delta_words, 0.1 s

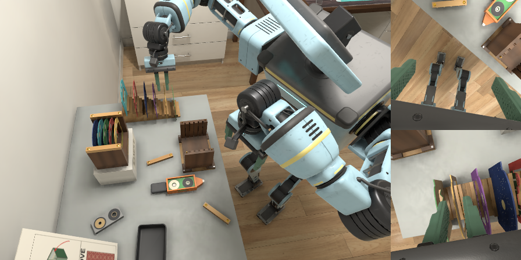R -119 698 721, 5 95 -31, -99 0 -15, 22. L 141 600 369, 0 100 0, -59 0 81, 110. Base. Camera 860, 1 81 59, 100 -1 0

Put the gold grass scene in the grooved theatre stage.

R down 24 away 1 tipaway 0 L right 0 B500500500
